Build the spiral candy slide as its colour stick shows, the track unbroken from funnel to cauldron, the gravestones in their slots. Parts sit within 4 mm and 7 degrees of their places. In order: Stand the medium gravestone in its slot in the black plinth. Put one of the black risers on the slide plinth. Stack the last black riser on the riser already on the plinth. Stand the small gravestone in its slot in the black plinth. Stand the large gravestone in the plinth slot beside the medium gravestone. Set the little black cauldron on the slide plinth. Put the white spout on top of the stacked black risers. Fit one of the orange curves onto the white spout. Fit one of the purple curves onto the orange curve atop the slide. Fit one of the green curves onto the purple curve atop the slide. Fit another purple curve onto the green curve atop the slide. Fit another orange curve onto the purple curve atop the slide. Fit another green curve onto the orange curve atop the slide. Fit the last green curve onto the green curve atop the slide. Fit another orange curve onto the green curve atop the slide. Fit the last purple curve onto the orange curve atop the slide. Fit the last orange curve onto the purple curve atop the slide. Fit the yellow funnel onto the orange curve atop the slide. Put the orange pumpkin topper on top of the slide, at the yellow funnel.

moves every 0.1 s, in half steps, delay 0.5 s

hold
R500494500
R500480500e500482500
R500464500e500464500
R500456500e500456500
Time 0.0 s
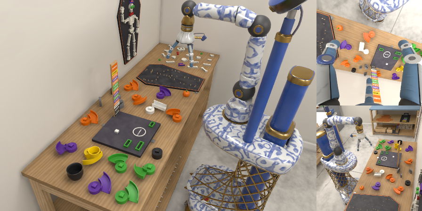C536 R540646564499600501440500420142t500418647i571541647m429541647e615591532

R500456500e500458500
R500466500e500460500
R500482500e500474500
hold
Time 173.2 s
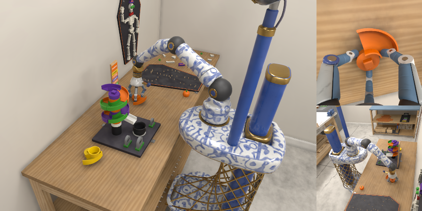C536 R475743610494599487413488452058t500464646i533519647m468519647e531635575

R502470500
R502442498
R503416493500502500500m533480483
R505396483500508500500
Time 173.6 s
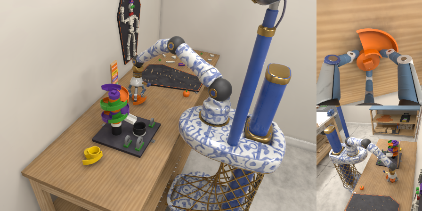C536 R475743610494599487413488453053t500466646i531518646m470517646e531635575

R507386472500514500500
R511386459500518498500
R511388449498524498500
R509396439498530500500
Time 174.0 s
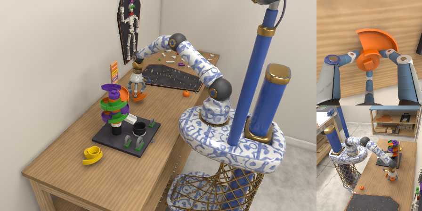C536 R476731610494599487412488453052t500467646i530517646m471517646e533627573

R510402431498534500500
R506410422498540498500
R503418416498544498500
R498428411498548498500
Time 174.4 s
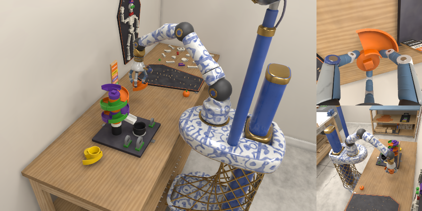C536 R478706601492599488407488466052t500467646i530517646m471517646e540608563

R493434406498550498500
R487442405500552498500
R481450406500552498500
R475456405498554500500
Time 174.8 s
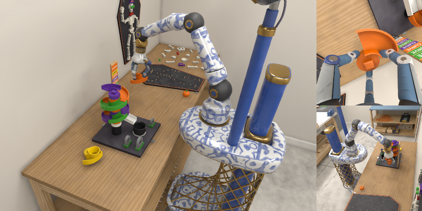C536 R479688587489599491401488490052t500467646i530517646m471517646e546596551

R469462406498554500500
R462468405500556500500
R457474408500556500500
R449480410498556500500
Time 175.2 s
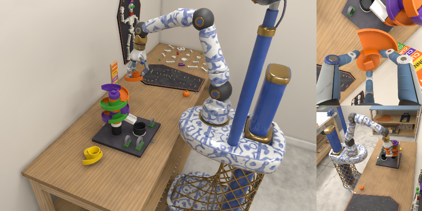C536 R476673564486599496407488533052t500467646i530517646m471517646e554585532

R444486415498554500500
R441494421500550500500
R445500435500542500500
R460504457498530500500i467480482m532479483
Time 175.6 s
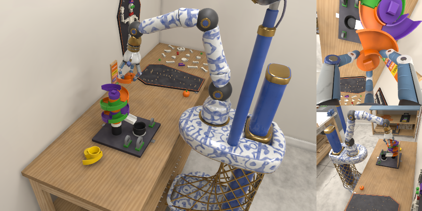C536 R467666543485599502429488569052t500467646i530517646m471517646e554584523

R478506478498516502500
R492508491500506502500
R498508498
hold
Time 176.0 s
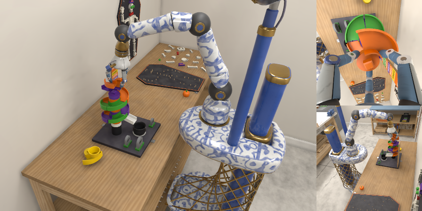C536 R455664526487599507459488590052t500467646i530517646m471517646e543588518

hold
R502500500
hold
hold
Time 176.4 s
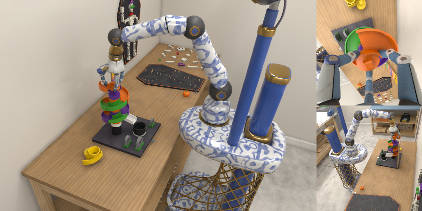C536 R452666523487599508466488593052t500466646i530517646m471517646e540590517

hold
R500502500498504500500
R498506500496506501500
R498510500496506501500
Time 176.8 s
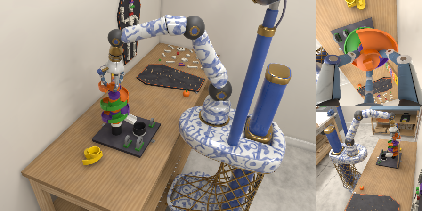C536 R452666523487599508466488593052t500466646i530517646m471517646e540590517

R498510500
R498512500498502500500
R500514500
R500514500
R500514500
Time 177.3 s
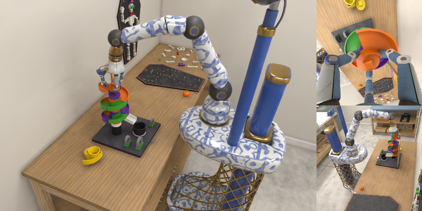C536 R451667523487599507468489594052t500466646i530517646m471517646e540590517

R500514500
R502512500
R502506500
R500504500
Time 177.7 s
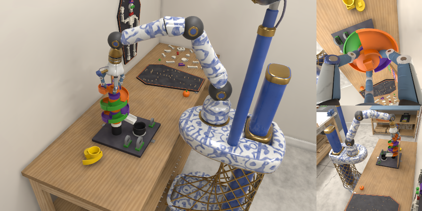C536 R451670523487599505470491595052t500466646i530517646m471517646e539591518

hold
hold
R500500500t500521492i474484488m525483489
Rt500507498i491494497m509494497
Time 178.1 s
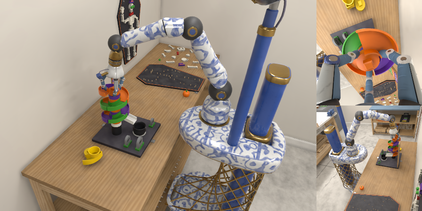C536 R451673523487599505470491595052t500466646i530517646m471517646e538591518

Rt500499500i501500500m500500501
Rt500499500i501501500m499501500
Rt500499500i501501500m499501500
Rt500498500i501501500m499501500
Rt500495500i504503500m495502500
R500498500t500488500i511506500m489506500
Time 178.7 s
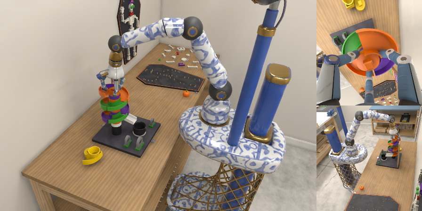C536 R451673523487599506470491595054t500465646i531517646m470517646e538591518

R500486500t500489500i513508500
R500472498i508505500
R496462491i502502500
R489458475500500498500i499500500
R476454445499498496500
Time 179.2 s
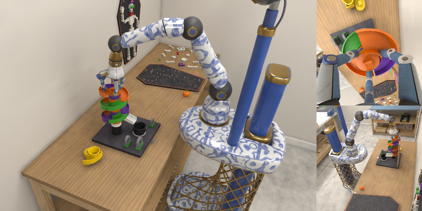C536 R451673523487599505470491595063t500460646i534520646m466520646e538591518

R463454417499496492500
R455468400497496492500
R455486396497496492500
R458510402497496492500
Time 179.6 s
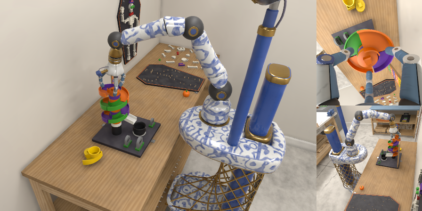C536 R450667521487599505470491595083t500451646i544526646m458524646e538591517

R459534408497496492500
R463560421497496494500
R469582432497498494500
R478598447497498496500
